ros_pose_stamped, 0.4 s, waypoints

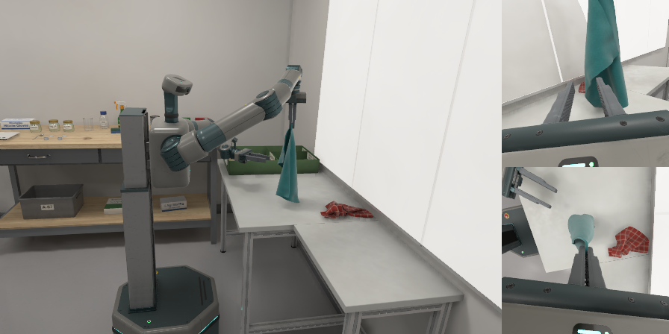R 643 -15 1203, 5 2 -100, 94 -34 4, 3. L 558 135 985, 78 -62 0, -62 -78 0, 45. Base. Camera 79 -1640 1536, 21 93 -31, 98 -20 4
right_pose: {position: {x: 0.6434, y: -0.0150, z: 1.2034}, orientation: {x: 0.818, y: 0.575, z: 0.029, w: 0.005}}
right_gripper: {position: 0.0028}
left_pose: {position: {x: 0.5581, y: 0.1353, z: 0.9846}, orientation: {x: 0.668, y: -0.231, z: 0.668, w: 0.233}}
left_gripper: {position: 0.0455}
base: {forward: 0.0000, left: 0.0000, turn_left: 0.000}

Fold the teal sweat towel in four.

right_pose: {position: {x: 0.6420, y: -0.0114, z: 1.2037}, orientation: {x: 0.711, y: 0.703, z: -0.012, w: 0.020}}
right_gripper: {position: 0.0000}
left_pose: {position: {x: 0.5582, y: 0.1352, z: 0.9846}, orientation: {x: 0.668, y: -0.232, z: 0.667, w: 0.233}}
